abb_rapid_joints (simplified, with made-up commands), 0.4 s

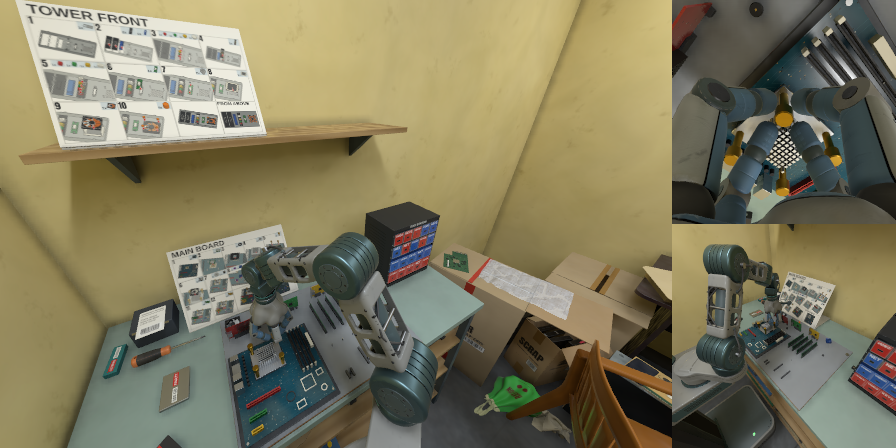R joints 50 -78 24 99 0 57 -153, 518 62 86, -1 0 -100, -100 -2 1, 24, tips 0 -21 157, 21 0 157, 0 21 157, -21 0 157. Torso joints 590. Base. Camera 19 118 739, 76 -44 -48, -50 -87 0
MoveAbsJ [49.8,-78.1,24.4,99.1,-0.1,56.8,-152.9], v10, fine, tool0;
g_MoveTo 23.5;
Set_thumb [0.0,-21.4,157.3];
Set_index [21.5,0.0,157.2];
Set_middle [0.0,21.2,157.3];
Set_ring [-20.9,0.0,157.3];
Set_torso [590.1];
Set_base [0.0,0.0,0.0];

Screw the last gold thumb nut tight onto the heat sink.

MoveAbsJ [49.8,-78.1,24.5,99.3,0.1,56.5,-165.0], v10, fine, tool0;
g_MoveTo 23.7;
Set_thumb [0.0,-20.8,157.5];
Set_index [21.0,0.0,157.3];
Set_middle [0.0,21.0,157.5];
Set_ring [-21.3,0.0,157.4];
